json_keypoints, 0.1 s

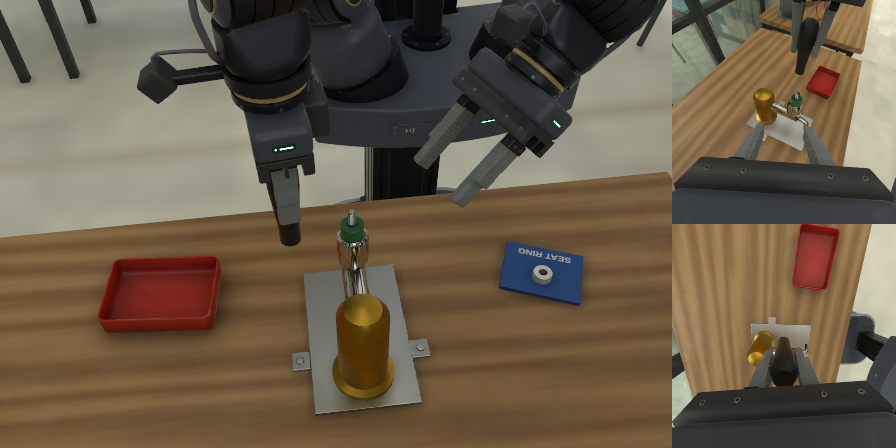R 537 -300 236, 0 0 -100, -100 -7 0, 30. L 513 -134 215, 22 -69 -69, -95 -31 0, 56. Camera 973 -305 658, -68 8 -73, 16 99 -4
{"right": {"points": [536.8, -300.4, 356.2, 561.4, -298.3, 236.2, 511.9, -301.6, 236.3]}, "left": {"points": [486.2, -51.5, 297.1, 477.0, -146.2, 214.8, 549.2, -122.7, 214.6]}}

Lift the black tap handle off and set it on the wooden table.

{"right": {"points": [546.7, -337.4, 329.2, 567.1, -339.2, 209.3, 527.7, -335.3, 209.1]}, "left": {"points": [488.1, -105.4, 298.1, 486.6, -196.4, 213.8, 545.9, -175.9, 214.0]}}
